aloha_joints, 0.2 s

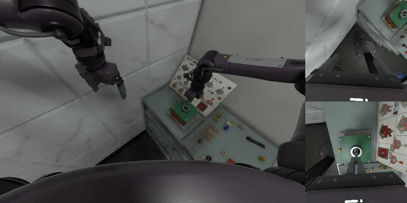R joints 102 46 -118 95 -70 7 104, 502 -253 203, 0 0 -100, 57 -82 0, 7. L joints 150 35 -124 121 -71 43 148, 393 148 441, 0 0 -100, -34 -94 0, 110. Torso joints 885. Base. Camera 129 -4 745, 57 -2 -82, -4 -100 0
[2.623, 0.615, -2.164, 2.106, -1.236, 0.749, 2.585, 1.00, 1.780, 0.795, -2.059, 1.658, -1.219, 0.114, 1.811, 0.06, 0.885, 0.000, 0.000, 0.000]

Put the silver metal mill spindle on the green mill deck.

[2.623, 0.615, -2.164, 2.105, -1.236, 0.749, 2.585, 1.00, 1.776, 0.796, -2.060, 1.655, -1.216, 0.113, 1.808, 0.20, 0.885, 0.000, 0.000, 0.000]
